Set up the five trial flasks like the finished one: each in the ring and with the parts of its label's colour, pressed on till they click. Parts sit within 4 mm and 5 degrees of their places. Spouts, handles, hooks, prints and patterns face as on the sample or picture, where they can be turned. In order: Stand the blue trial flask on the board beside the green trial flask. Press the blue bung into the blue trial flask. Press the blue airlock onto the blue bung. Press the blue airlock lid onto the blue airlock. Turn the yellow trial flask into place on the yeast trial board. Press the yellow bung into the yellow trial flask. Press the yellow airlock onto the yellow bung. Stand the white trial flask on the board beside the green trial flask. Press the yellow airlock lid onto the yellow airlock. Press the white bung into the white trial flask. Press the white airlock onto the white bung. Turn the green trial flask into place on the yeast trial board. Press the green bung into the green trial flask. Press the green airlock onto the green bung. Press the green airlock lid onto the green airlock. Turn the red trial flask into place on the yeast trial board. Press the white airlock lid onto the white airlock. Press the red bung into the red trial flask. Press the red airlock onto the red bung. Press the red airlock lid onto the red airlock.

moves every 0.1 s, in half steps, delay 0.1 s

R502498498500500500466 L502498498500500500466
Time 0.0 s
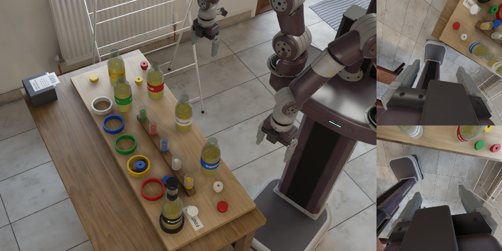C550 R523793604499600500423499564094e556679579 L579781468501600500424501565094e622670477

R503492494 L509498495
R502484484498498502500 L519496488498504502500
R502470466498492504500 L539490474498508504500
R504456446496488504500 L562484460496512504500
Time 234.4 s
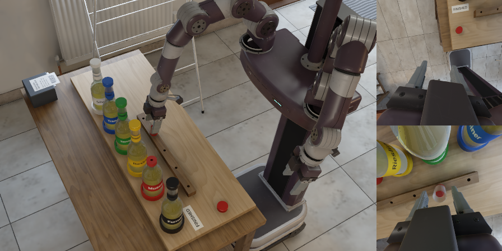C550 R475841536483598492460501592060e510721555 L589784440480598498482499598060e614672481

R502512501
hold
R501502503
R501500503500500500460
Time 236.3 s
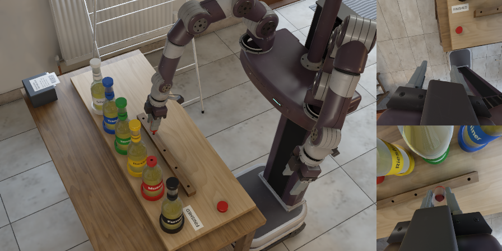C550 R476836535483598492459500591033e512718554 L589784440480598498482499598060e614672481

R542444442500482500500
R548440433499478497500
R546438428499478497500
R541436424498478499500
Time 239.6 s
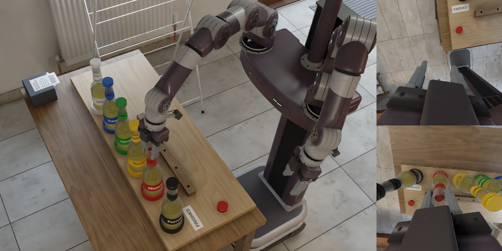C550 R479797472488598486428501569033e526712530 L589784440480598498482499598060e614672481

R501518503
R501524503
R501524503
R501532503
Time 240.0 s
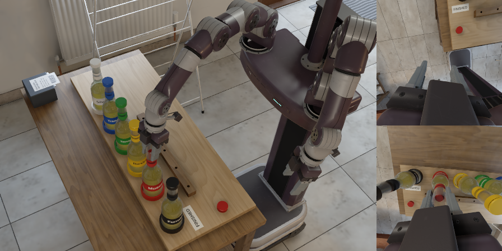C550 R479800472488598486428501569033e525714529 L589784440480598498482499598060e614672481

R501540503
R499540502
hold
hold
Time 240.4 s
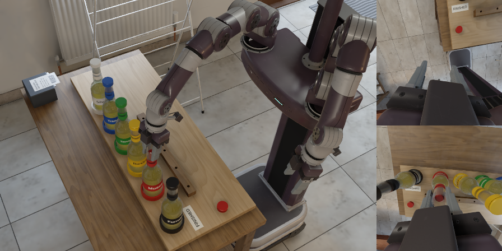C550 R479800472487598486428500569033e525715529 L590784441480598497482499598060e614672481

R501524503
R500508504
R501502503
R502498504501500498528
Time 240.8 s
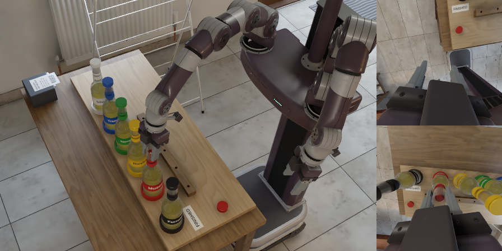C550 R479800472487598486428501569033e525714529 L589784440480598498482499598060e614672481

hold
hold
hold
R501496503
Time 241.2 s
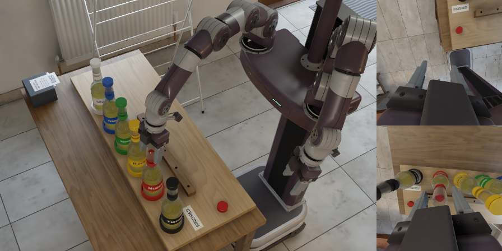C550 R479800472488598486428501569061e525713529 L589784440480598498482499598060e614672481

hold
hold
hold
R501484503500498500500
R502466504
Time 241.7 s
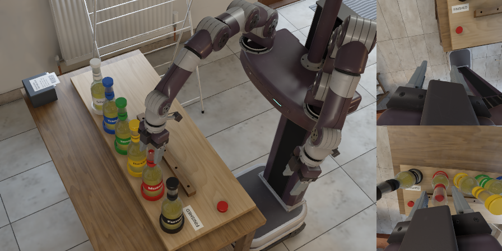C550 R479800472488598486428501569061e525713529 L589784440480598498482499598060e614672481

R512442507497498501500
R526432511497498501500
R550456518499494502500
R570498524499490502500
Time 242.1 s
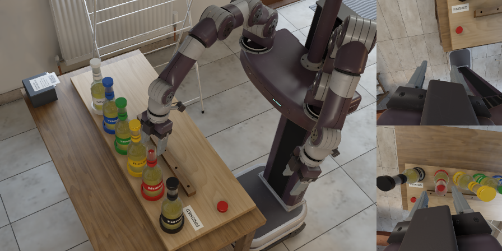C550 R483788473487598484427501568061e528705532 L589784440480598498482499598060e614672481

R580536525499488502500
R584560523500488500500
R584570516498486499500
R582572508497484501500
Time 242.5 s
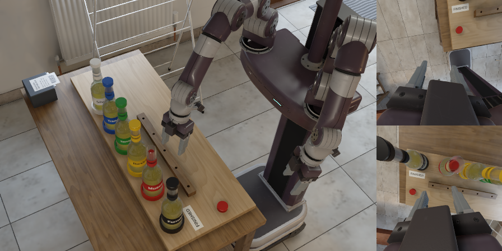C550 R500797478487598483421501561061e536698534 L589784440480598498482499598060e614672481

R580574499497482501500
R581574490497480501500
R580574480497480501500
R576574471497480501500
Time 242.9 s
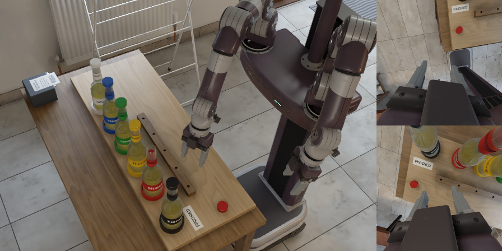C550 R518814477489597480413500549061e542703529 L589784440480598498482499598060e614672481

R572574462497480501500
R569572455497480501500
R566570449496480500500
R563570447496480500500
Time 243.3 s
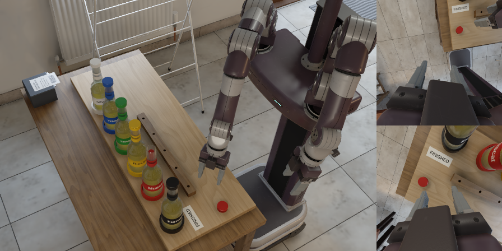C550 R531828469491597478407500538061e549716520 L589784440480598498482499598060e614672481

R556572450496484500500
R545568457496488500500
R527552474497492501500
R512532488497496501500
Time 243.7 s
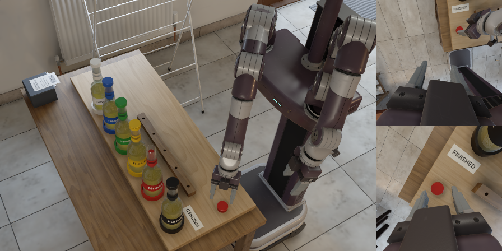C550 R544846458494597475403501525061e555732513 L589784440480598498482499598060e614672481

R503516495
R503506499
R502500501
hold
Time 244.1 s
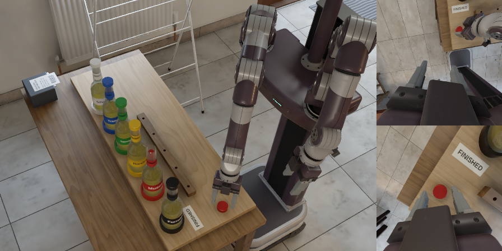C550 R545849457494596474403501524061e556738512 L589784440480598498482499598060e614672481

R499498502
hold
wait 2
R501512503
R499526502500498500500
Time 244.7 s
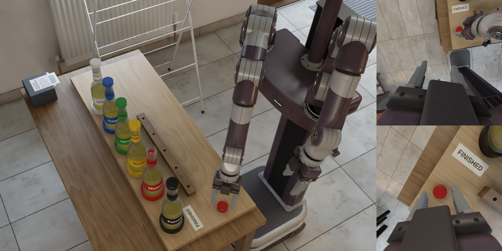C550 R545849456494596474403501524061e556738512 L589784440480598498482499598060e614672481

R499532502
R500528500
R502518501
R501506503
